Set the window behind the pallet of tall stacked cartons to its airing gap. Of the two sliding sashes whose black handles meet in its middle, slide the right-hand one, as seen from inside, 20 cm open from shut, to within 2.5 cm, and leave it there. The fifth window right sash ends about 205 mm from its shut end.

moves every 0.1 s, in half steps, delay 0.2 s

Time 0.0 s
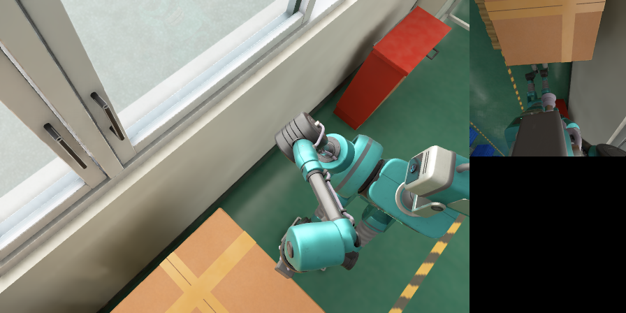C566 R538671271500600500418500557040e548657335

hold
R493498505501500504500
R482496514504500509500
R465492525508500520500
R446486537513502532500e511488517
R429482548516502541500e518482523
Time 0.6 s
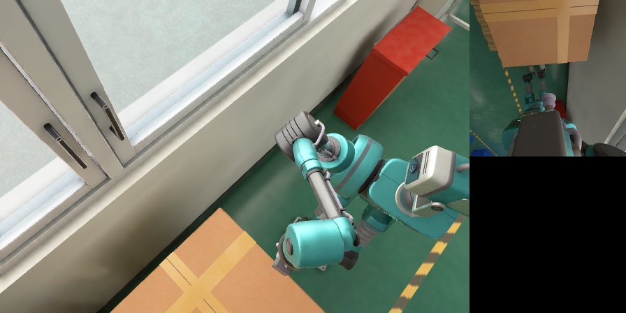C566 R536670273495600502418495557040e548657336

R417478557521504548500e516484524
R409474558526506550500e509490518
R408472556531508550500
R407470554534508549500
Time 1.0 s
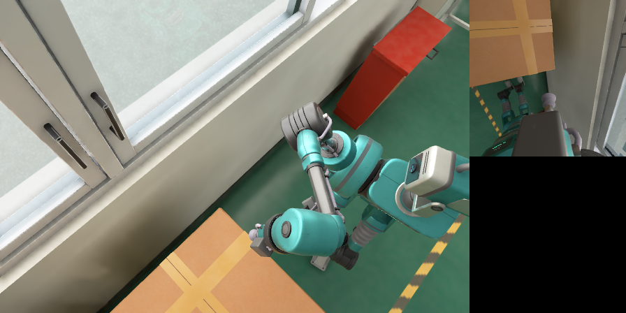C566 R519666284464592516426462556040e551654340

R407468552534506547500
R407470552536506546500
R407470552537506545500
R406468550539504543500
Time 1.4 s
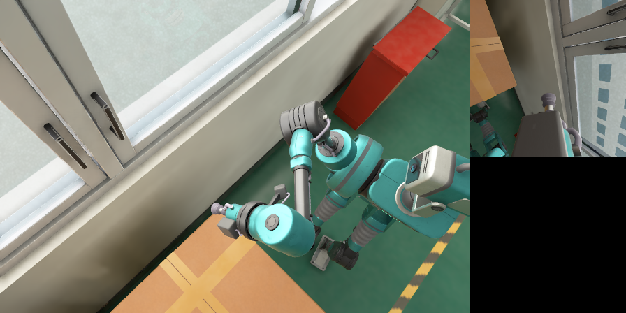C566 R499659295437567538449427545040e550654342

R405468549539502543500
R405468549539500543500e472526511
R403468547538496541500e465534516
R408470545534494536500e464540519
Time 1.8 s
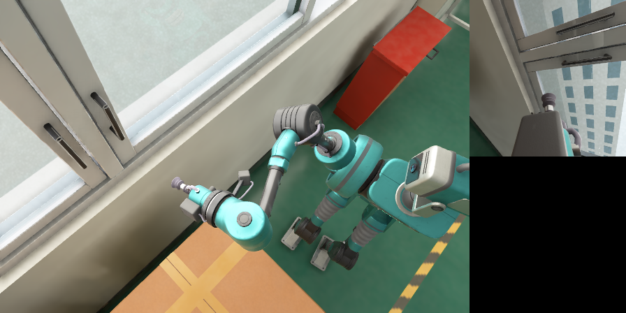C566 R478652307422530555478405522040e547657343

R419474541530494533500e467538520
R437480532523494525500
R457486521516494517500
R477494511508496510500
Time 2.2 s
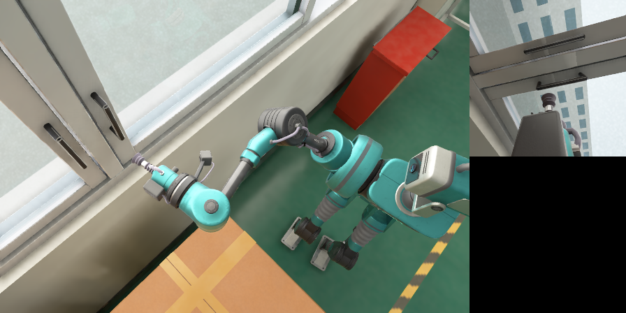C566 R459646316417496555503400497040e540665346

hold
R500500500501500502500
hold
hold
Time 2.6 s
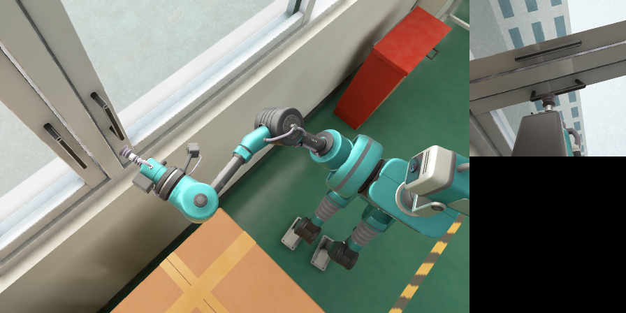C566 R455645318416488553509401492040e538667348

R493494505
R484484515
R475476523499498498500
R464470529
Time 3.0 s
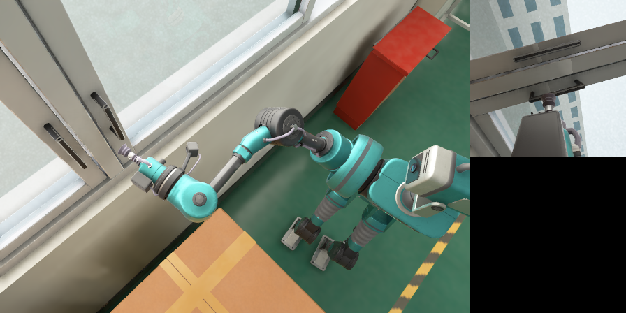C566 R454643319416488553509401492040e538667348

R462474528499500498500
R465484525
R474492521
R487496516
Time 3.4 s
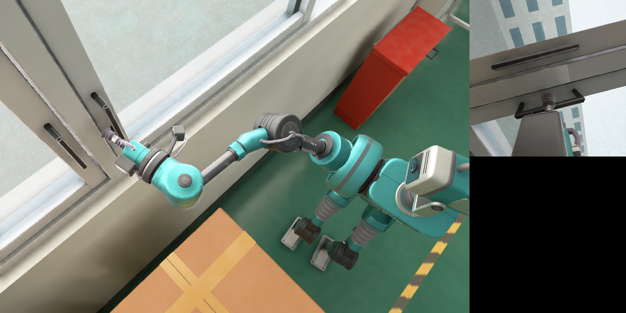C566 R446638325416490553508401493040e537668344

R497498514
R507500519
R516500524
R524500527
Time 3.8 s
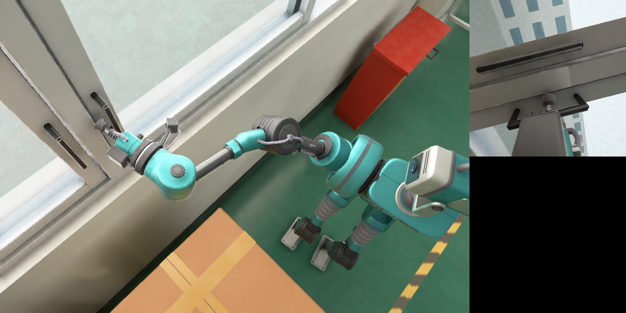C566 R444637329416489553508401493040e537669343

R537500543499504498500
R555500568499506496500
R572500588499506496500
R580500597498508494500
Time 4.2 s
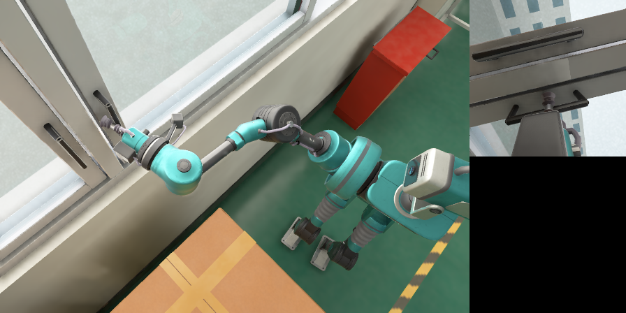C566 R447637332416490553506401491040e538668352

R581500601498508494500
R581498601498508494500
R584498602498508494500
R586498601498506494500
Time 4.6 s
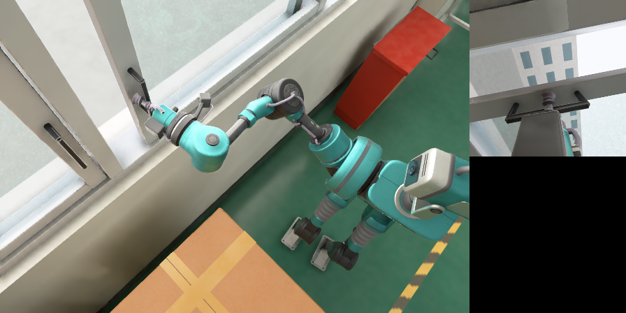C566 R461638347418494556501400491040e542670370

R578498594498506494500
R569496582498506494500
R555496567
R544494551497502499500
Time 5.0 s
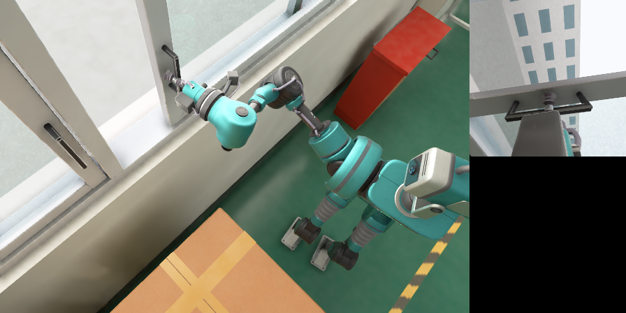C566 R475638362420498560496401491040e544678385

R533494541
hold
hold
R515494522
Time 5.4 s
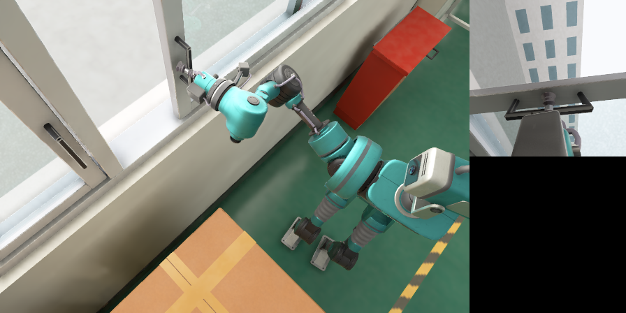C566 R480638367421499561493401491040e545682390

R504498509
R493500492
R494500479
R502502467
R522502463
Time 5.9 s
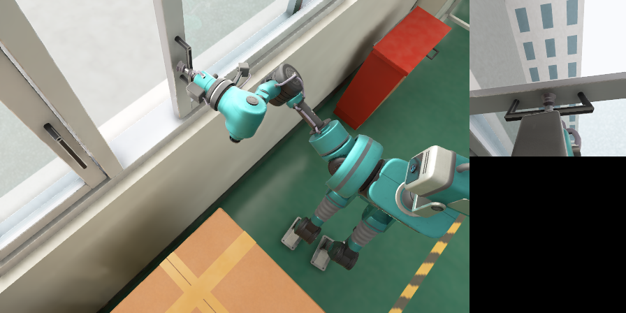C566 R479638367421500562494401492040e545681388

R541500462
R548500459
R548500459
R539500469
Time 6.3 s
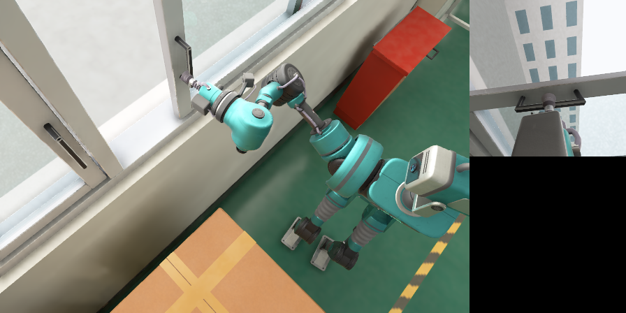C566 R484639359421499561494401492040e545678386

R527500481
R512500491
hold
R500500500
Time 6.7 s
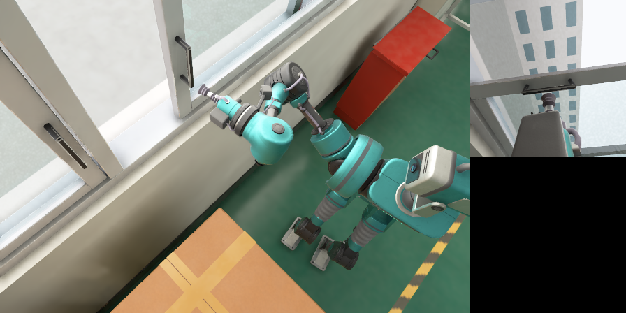C566 R492639352421499561494401492040e546675385

hold
hold
hold
hold
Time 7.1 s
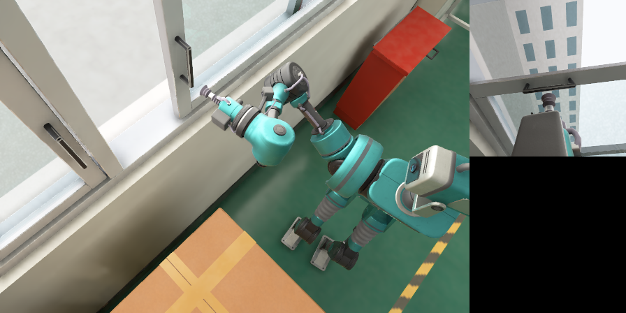C566 R493639352421499561494401492040e547674384

hold
hold
hold
hold
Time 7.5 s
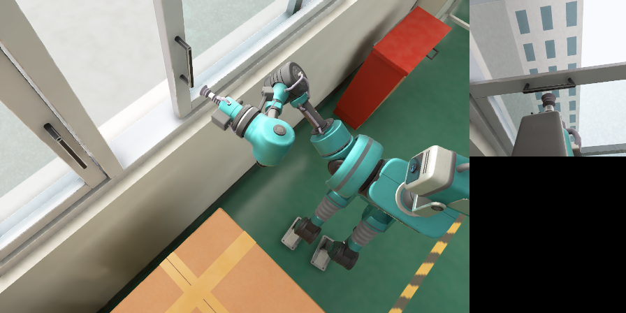C566 R493639352421499561494401492040e547674384

done
